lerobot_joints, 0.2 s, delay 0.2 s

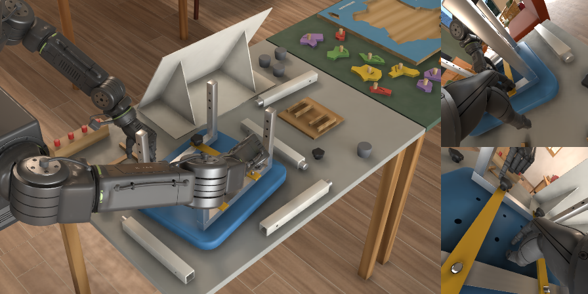R joints 73 23 -107 50 136 -47 -81, 587 -102 41, 0 1 -100, 10 100 1, 5, tips 13 28 103, 13 55 105, 5 36 62, -8 34 55, -18 33 50. L joints 88 38 -123 102 87 -21 -10, 465 72 79, 0 0 -100, -32 95 0, 48, tips 12 2 105, 17 -81 105, 6 -37 62, -9 -34 55, -18 -32 50. Torso joints 705. Base. Camera -220 -961 1203, 51 55 -66, 74 -68 1
{"right_j1.pos": 73.1, "right_j2.pos": 22.5, "right_j3.pos": -106.9, "right_j4.pos": 49.8, "right_j5.pos": 136.0, "right_j6.pos": -47.2, "right_j7.pos": -81.5, "right_grip.pos": 7, "right_thumb_x.pos": 12.6, "right_thumb_y.pos": 27.6, "right_thumb_z.pos": 103.2, "right_index_x.pos": 12.6, "right_index_y.pos": 54.5, "right_index_z.pos": 104.6, "right_middle_x.pos": 5.4, "right_middle_y.pos": 36.4, "right_middle_z.pos": 62.3, "right_ring_x.pos": -7.9, "right_ring_y.pos": 33.8, "right_ring_z.pos": 55.1, "right_little_x.pos": -17.9, "right_little_y.pos": 32.7, "right_little_z.pos": 49.8, "left_j1.pos": 87.5, "left_j2.pos": 37.8, "left_j3.pos": -122.5, "left_j4.pos": 101.6, "left_j5.pos": 87.1, "left_j6.pos": -20.7, "left_j7.pos": -10.0, "left_grip.pos": 59, "left_thumb_x.pos": 12.2, "left_thumb_y.pos": 1.6, "left_thumb_z.pos": 104.9, "left_index_x.pos": 17.1, "left_index_y.pos": -80.5, "left_index_z.pos": 105.4, "left_middle_x.pos": 5.5, "left_middle_y.pos": -37.0, "left_middle_z.pos": 62.1, "left_ring_x.pos": -8.6, "left_ring_y.pos": -33.9, "left_ring_z.pos": 55.0, "left_little_x.pos": -18.2, "left_little_y.pos": -32.4, "left_little_z.pos": 49.8, "t1.pos": 705.0, "forward.pos": 0.0, "left.pos": 0.0, "turn_left.pos": 0.0}

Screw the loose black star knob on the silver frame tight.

{"right_j1.pos": 72.4, "right_j2.pos": 22.1, "right_j3.pos": -107.1, "right_j4.pos": 48.8, "right_j5.pos": 135.9, "right_j6.pos": -47.4, "right_j7.pos": -82.0, "right_grip.pos": 11, "right_thumb_x.pos": 12.7, "right_thumb_y.pos": 21.1, "right_thumb_z.pos": 104.3, "right_index_x.pos": 13.7, "right_index_y.pos": 50.4, "right_index_z.pos": 104.5, "right_middle_x.pos": 5.4, "right_middle_y.pos": 36.4, "right_middle_z.pos": 62.3, "right_ring_x.pos": -7.9, "right_ring_y.pos": 33.8, "right_ring_z.pos": 55.4, "right_little_x.pos": -17.8, "right_little_y.pos": 32.7, "right_little_z.pos": 49.8, "left_j1.pos": 85.0, "left_j2.pos": 33.8, "left_j3.pos": -117.9, "left_j4.pos": 92.3, "left_j5.pos": 98.0, "left_j6.pos": -24.1, "left_j7.pos": -21.0, "left_grip.pos": 57, "left_thumb_x.pos": 12.2, "left_thumb_y.pos": 1.7, "left_thumb_z.pos": 104.9, "left_index_x.pos": 10.3, "left_index_y.pos": -78.1, "left_index_z.pos": 105.9, "left_middle_x.pos": 5.5, "left_middle_y.pos": -37.0, "left_middle_z.pos": 62.2, "left_ring_x.pos": -8.6, "left_ring_y.pos": -33.9, "left_ring_z.pos": 55.1, "left_little_x.pos": -18.2, "left_little_y.pos": -32.5, "left_little_z.pos": 49.0, "t1.pos": 704.5, "forward.pos": 0.0, "left.pos": -0.1, "turn_left.pos": 0.0}
